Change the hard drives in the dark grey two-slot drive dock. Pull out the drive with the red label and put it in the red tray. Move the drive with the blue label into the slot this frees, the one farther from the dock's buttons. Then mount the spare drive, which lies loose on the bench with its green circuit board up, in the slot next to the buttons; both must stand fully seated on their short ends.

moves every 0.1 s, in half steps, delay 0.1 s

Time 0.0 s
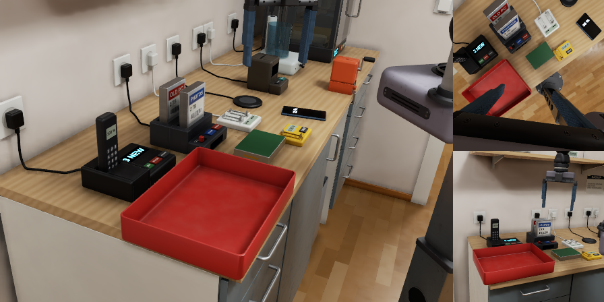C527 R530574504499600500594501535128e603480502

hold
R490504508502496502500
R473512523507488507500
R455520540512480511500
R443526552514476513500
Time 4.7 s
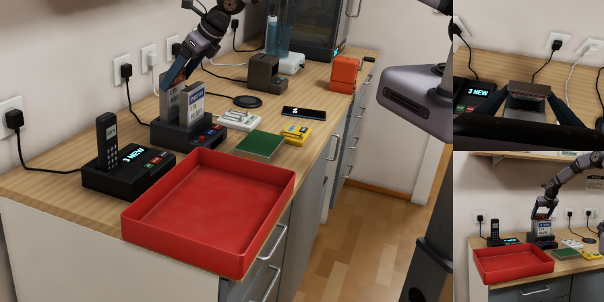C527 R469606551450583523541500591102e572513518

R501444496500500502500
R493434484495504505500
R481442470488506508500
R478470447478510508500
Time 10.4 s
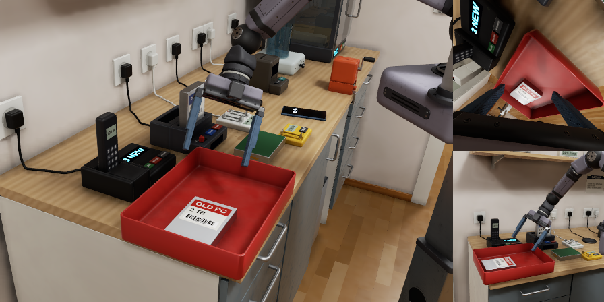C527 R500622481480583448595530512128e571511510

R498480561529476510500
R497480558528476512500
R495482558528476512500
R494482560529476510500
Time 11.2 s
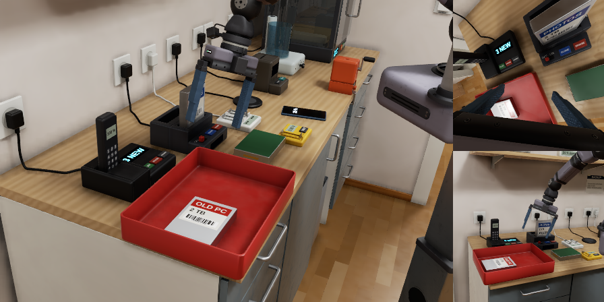C527 R497613508478596481577529557128e577503511

R488478569531478510500
R488478569531478510500
R487478567529476510500
R486476569529476508500
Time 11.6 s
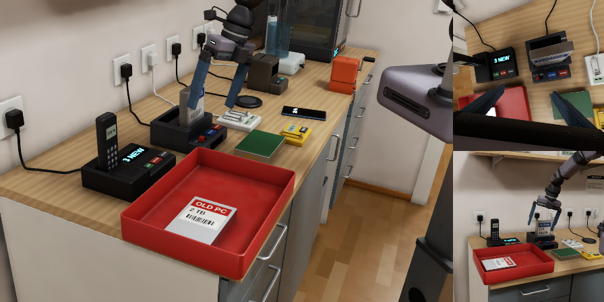C527 R495608523472596497563520575128e579500512

R487474567529476508500
R485474564529476508500
R487476555527480507500
R490480543519484506500
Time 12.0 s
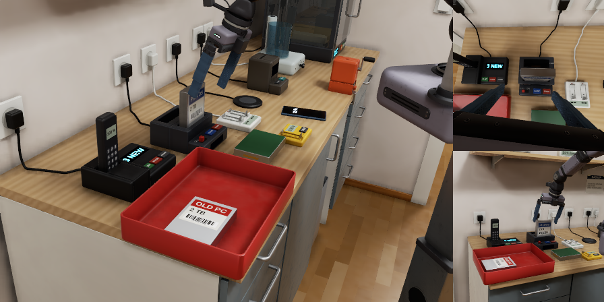C527 R492602537466593512547506588128e581498514

R495488527512490502500
hold
R498498502502500500500
R498500498
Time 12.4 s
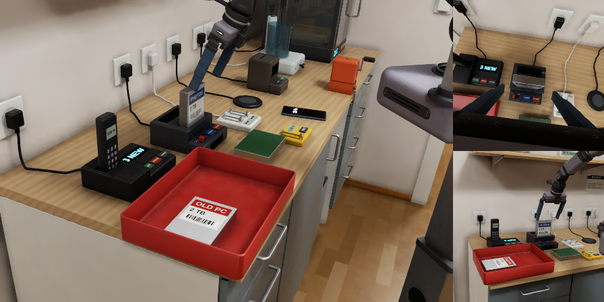C527 R491600542463591517541500591128e582498514

R500500498
R495514503
R482538509
R471562513
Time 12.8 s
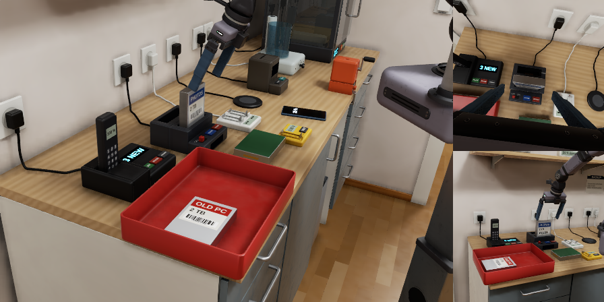C527 R490602542463591517542500591128e579500515

R464576515
R469572514
R478558510
R487534506
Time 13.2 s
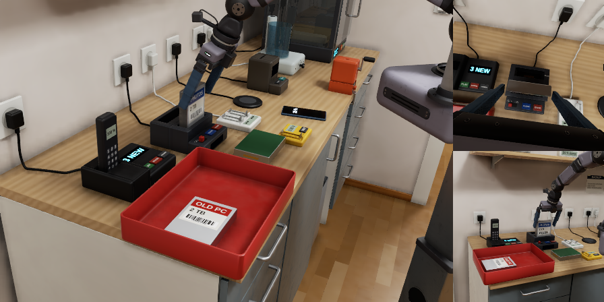C527 R483617545464592517542500591128e572513517

R493514503
hold
hold
R502500500500500500460
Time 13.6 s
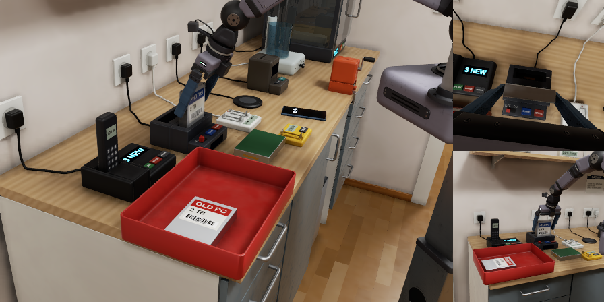C527 R482620546463591517542500591128e571515518

hold
R500500500
hold
R495500503499500496500
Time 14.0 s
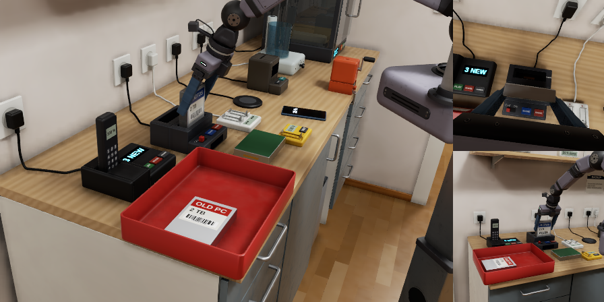C527 R482620546463591517542500591102e571515518

R491498504494500487500
R486498507490500480500
R489498504494500487500
R500496500503500505500
